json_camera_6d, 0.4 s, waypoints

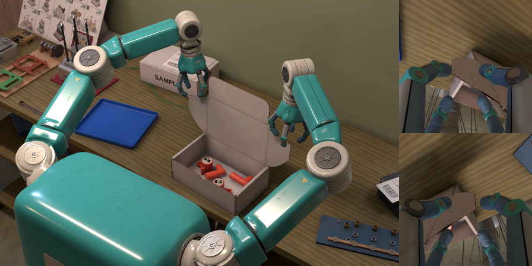R 244 7 1642, -2 74 67, -40 61 -69, 50, tips 0 -31 123, 32 0 123, 0 32 123, -32 0 123. L -16 -133 1810, 7 79 61, 83 -39 41, 49, tips 0 31 123, 31 0 124, 0 -32 124, -31 0 123. Base. Camera 1296, -1 -76 -64
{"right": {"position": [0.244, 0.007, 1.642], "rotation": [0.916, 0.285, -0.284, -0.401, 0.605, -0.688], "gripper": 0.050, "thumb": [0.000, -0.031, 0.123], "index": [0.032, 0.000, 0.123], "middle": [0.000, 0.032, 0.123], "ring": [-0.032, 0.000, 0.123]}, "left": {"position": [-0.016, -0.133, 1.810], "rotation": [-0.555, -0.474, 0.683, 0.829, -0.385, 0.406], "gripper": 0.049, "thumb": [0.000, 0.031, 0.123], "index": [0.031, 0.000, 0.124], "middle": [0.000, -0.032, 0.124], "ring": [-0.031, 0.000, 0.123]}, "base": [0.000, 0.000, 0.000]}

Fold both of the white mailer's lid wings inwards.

{"right": {"position": [0.243, 0.021, 1.656], "rotation": [0.976, 0.159, -0.149, -0.217, 0.641, -0.736], "gripper": 0.036, "thumb": [0.000, -0.023, 0.123], "index": [0.024, 0.000, 0.123], "middle": [0.000, 0.026, 0.123], "ring": [-0.027, 0.000, 0.123]}, "left": {"position": [-0.019, -0.116, 1.822], "rotation": [-0.485, -0.507, 0.713, 0.872, -0.342, 0.350], "gripper": 0.031, "thumb": [0.000, 0.021, 0.123], "index": [0.020, 0.000, 0.124], "middle": [0.000, -0.022, 0.124], "ring": [-0.023, 0.000, 0.123]}, "base": [0.000, 0.000, -0.001]}
